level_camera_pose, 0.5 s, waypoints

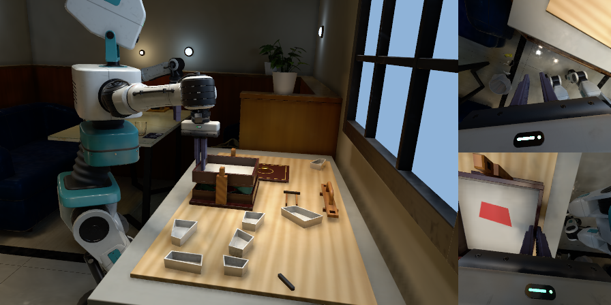R -89 412 1242, 1 100 0, -99 1 17, 8. L -245 336 1756, 0 100 0, 40 0 -92, 28. Base. Camera 519, 1 27 96, 100 -4 0
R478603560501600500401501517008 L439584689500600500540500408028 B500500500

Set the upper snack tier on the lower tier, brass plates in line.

R478609560503600500401503517026 L438584689500600500539500408028
